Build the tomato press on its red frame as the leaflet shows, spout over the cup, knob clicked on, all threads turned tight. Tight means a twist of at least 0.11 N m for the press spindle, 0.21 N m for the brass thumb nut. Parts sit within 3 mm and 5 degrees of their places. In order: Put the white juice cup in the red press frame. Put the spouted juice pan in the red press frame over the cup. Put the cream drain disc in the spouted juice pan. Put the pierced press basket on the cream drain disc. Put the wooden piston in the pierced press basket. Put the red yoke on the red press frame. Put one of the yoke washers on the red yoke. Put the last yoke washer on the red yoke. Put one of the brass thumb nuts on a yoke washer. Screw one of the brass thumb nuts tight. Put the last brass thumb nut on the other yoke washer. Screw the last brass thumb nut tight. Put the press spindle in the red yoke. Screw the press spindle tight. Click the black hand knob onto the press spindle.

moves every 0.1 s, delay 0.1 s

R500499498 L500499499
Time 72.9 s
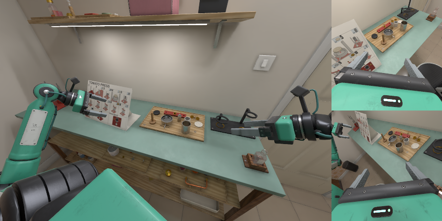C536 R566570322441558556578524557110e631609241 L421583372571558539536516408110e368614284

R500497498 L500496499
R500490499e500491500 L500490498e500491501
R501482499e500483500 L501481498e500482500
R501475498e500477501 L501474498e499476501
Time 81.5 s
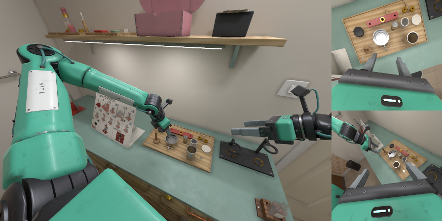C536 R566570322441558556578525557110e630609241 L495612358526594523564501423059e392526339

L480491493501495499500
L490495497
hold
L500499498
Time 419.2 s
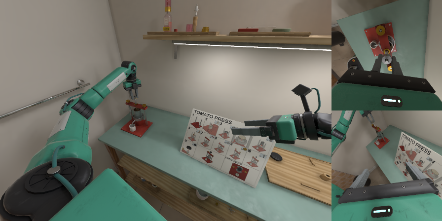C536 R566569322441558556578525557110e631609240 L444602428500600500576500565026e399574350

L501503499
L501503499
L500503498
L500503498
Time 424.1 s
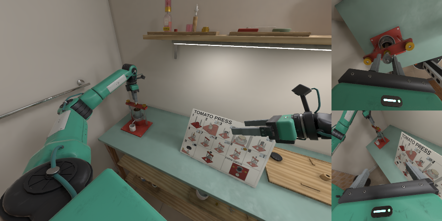C536 R566569322441558556578525557110e631609240 L444605428500600500570500429033e398574350

L500499498500443500500
L500498498500443500500
L500498499500443500500
L500499499500442500500
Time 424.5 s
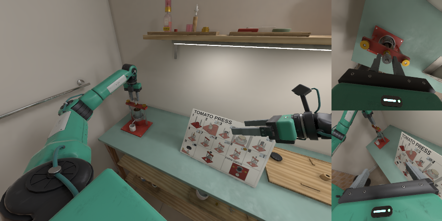C536 R566569322441558556578524557110e631609240 L443605428500600500600500504033e398575350

L501499498500442500500
L501499498500443500500
L500498498500443500500
L500499499500443500500
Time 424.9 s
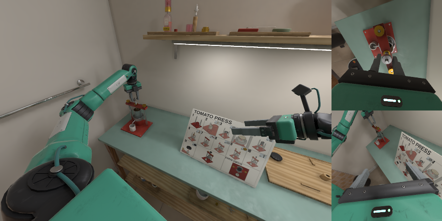C536 R566569322441558556578525557110e631609240 L444605428500600500564500577033e399576350

L500499499500443500500
L500499498500447500500
L500498498500466500500
L500498498500487500500
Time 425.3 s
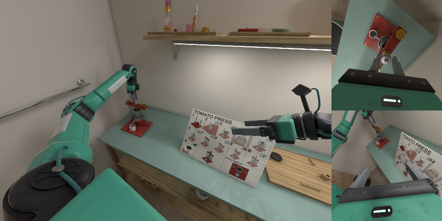C536 R566569322441558556578525557110e631609240 L444605428500600500491500600033e399578350

hold
hold
L500498499500500500481
hold
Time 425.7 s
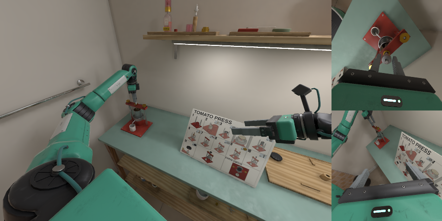C536 R566569322441558556578524557110e631609241 L443605428500600500486500599027e400578350

hold
hold
L501498499500504500500
L501499499500523500500
L501499499500544500500
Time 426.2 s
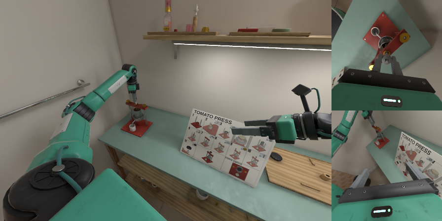C536 R566569322441558556578524557110e631609241 L444605428500600500491500600027e400577350

L500499499500555500500
L500499499500557500500
L500499498501558500500
L500499498501558500500
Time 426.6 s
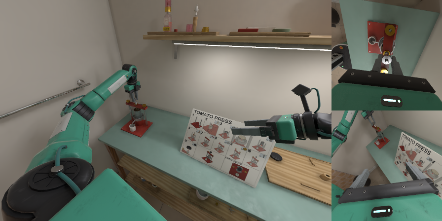C536 R566569322441558556578524557110e630609241 L443606428500600500565500576027e399576350

L500499498500557500500
L501499498500557500500
L500499498500557500500
L500499498500557500500
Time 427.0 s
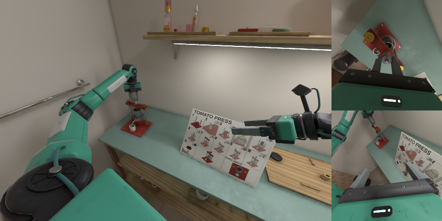C536 R566569322441558556578525557110e630609240 L444606428500600500600500503027e398574350

L500499498500557500500
L500499498500557500500
L500499498500557500500
L499499498500558500500
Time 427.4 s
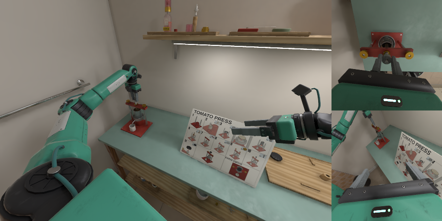C536 R566569322441558556578525557110e630609240 L444606428500600500569500428027e398573350

L499499498500558500500
L499499498500557500500
L499499499500557500500
L499499499500557500500
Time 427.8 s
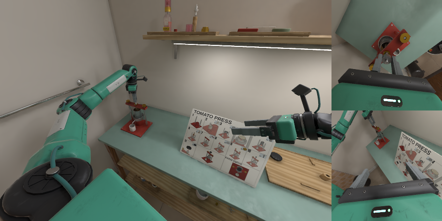C536 R566569322441558556578525557110e630609241 L444606428500600500493500400027e397573350

L499499499500557500500
L499499499500557500500
L499499499500557500500
L499499499500553500510
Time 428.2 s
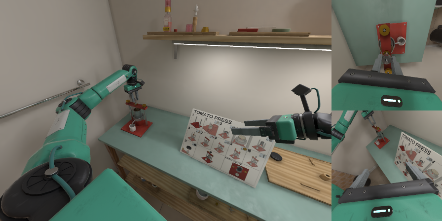C536 R566569322441558556578525557110e630609241 L444606428500600500421500439027e397572350

L499499499500534500507
L500498499500513500500
L501498499
L501498498500496500500
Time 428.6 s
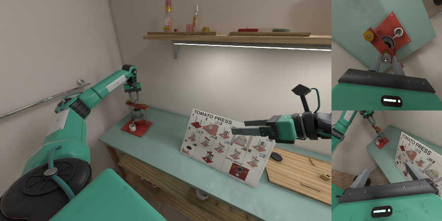C536 R566569322441558556578524557110e631609240 L443606428500600500403500475034e397571349

L501498498500477500500
L501498499500456500500
L500499499500445500500
L500499498500443500500
